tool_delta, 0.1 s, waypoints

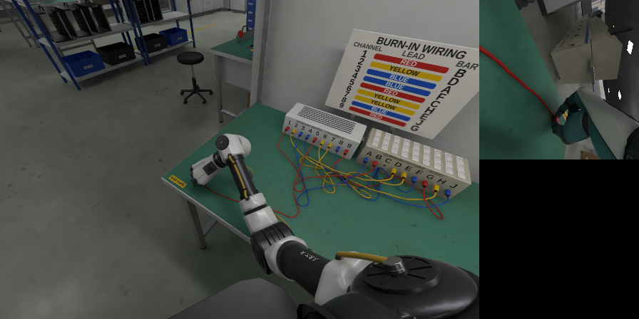R -146 601 459, -46 80 39, -65 0 -76, 0, tips 15 36 123, 16 59 124, 6 43 67, -10 40 59, -21 40 54. Base. Head -25 44. Camera 1435, 1 73 69, 100 -2 0

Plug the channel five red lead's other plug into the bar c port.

R500500499500500500499t501510497i501491497m500501497r500501498l500502497 B500500500 E505500
